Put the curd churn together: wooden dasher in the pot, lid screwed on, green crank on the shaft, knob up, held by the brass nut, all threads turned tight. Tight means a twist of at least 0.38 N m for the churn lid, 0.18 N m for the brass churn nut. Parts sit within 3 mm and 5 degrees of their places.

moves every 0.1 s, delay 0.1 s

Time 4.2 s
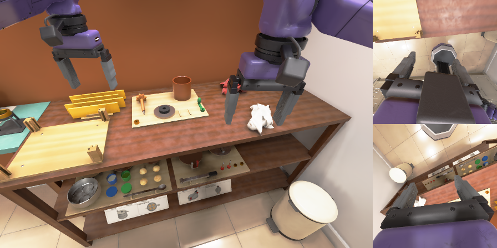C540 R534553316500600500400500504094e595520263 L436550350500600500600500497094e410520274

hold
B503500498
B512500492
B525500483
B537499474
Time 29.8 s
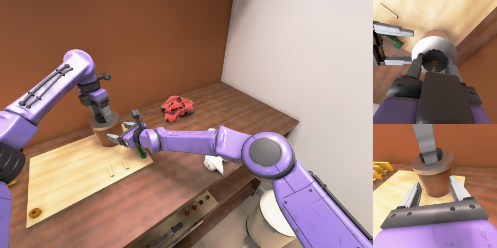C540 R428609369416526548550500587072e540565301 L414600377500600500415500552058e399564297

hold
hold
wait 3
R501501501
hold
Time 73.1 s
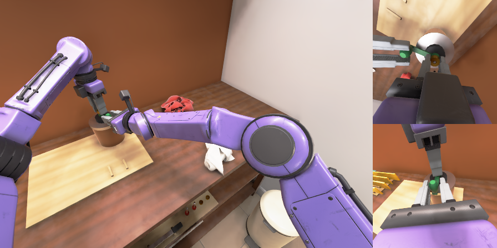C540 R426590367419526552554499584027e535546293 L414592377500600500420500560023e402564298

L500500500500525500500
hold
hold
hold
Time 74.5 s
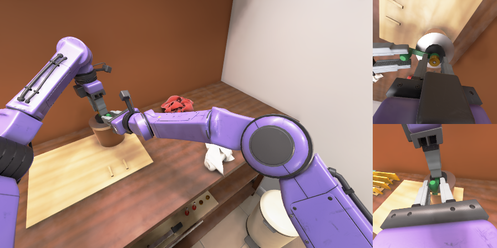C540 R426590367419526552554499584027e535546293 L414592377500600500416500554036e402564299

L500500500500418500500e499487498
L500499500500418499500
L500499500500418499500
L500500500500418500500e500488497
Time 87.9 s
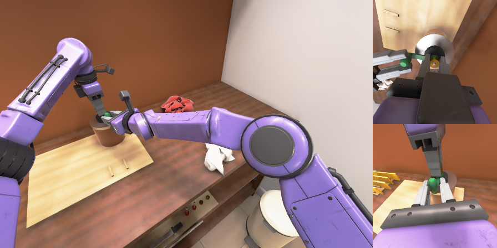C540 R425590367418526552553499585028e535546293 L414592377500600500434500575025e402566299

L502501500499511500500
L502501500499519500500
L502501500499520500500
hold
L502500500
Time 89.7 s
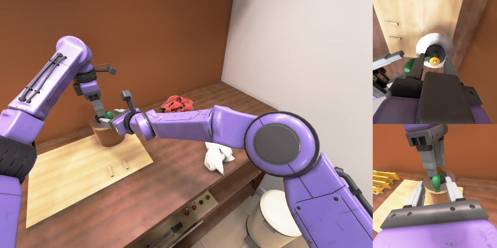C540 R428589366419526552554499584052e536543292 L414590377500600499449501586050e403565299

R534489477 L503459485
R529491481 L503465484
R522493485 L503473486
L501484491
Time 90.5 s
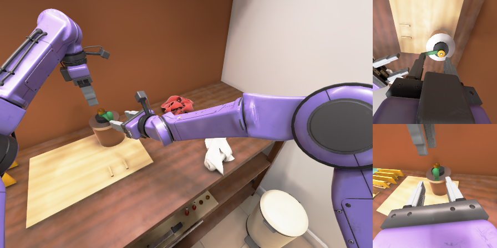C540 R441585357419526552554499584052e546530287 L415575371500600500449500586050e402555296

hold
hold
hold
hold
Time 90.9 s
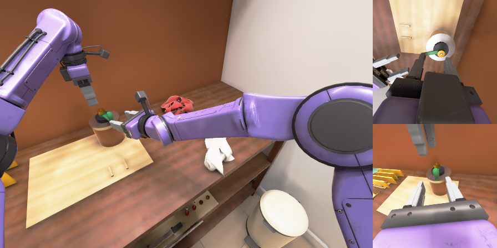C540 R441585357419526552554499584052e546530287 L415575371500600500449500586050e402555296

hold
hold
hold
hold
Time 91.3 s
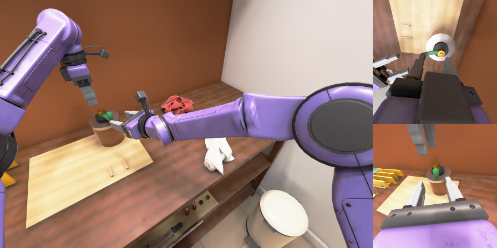C540 R441585357419526552554499584052e546530287 L415575371500600500449500586050e402555296

done
